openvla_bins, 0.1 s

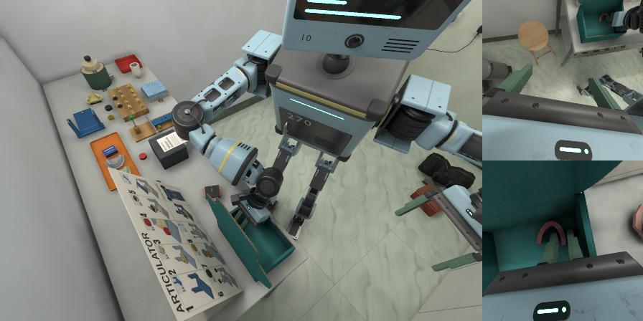R -11 219 780, -46 75 48, -58 -66 48, 18. L 384 165 503, -50 61 61, -24 -78 58, 110. Base. Camera 781, 1 -60 -80

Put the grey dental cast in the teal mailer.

132 117 119 128 128 128 42 128 128 128 128 128 128 255 128 128 128
